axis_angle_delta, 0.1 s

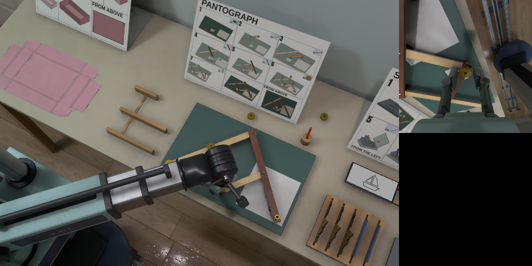R 463 423 69, 0 0 -100, -37 -93 0, 33. Base. Camera 617 131 1239, -23 33 -92, 87 48 -5

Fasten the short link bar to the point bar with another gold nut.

position: 0.0 0.0 -0.1; rotation: 0.00 0.00 1.00 28.5; gripper: 0.0
base: 0.0 0.0 0.0
